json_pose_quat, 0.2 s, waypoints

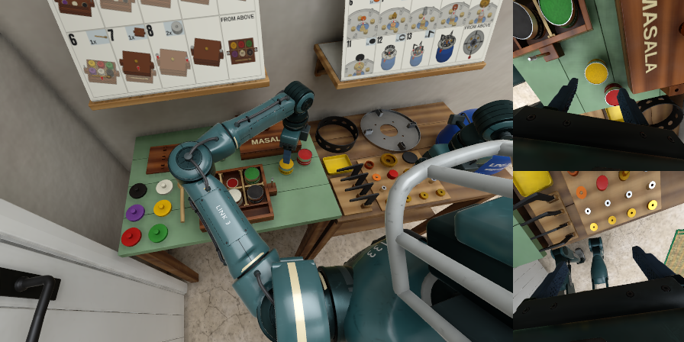R 320 -201 153, 0 0 -100, 0 -100 0, 110. L 479 147 105, -1 0 -100, 92 -40 -1, 68. Base. Camera 33 263 686, 54 -1 -84, -6 -100 -3
{"right": {"position": [0.320, -0.201, 0.153], "rotation": [0.000, 1.000, 0.000, 0.000], "gripper": 0.110}, "left": {"position": [0.479, 0.147, 0.105], "rotation": [0.004, -0.837, -0.547, 0.005], "gripper": 0.068}, "base": [0.000, 0.000, 0.000]}

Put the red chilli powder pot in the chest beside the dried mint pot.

{"left": {"position": [0.498, 0.103, 0.091], "rotation": [0.002, -0.837, -0.547, 0.003]}}
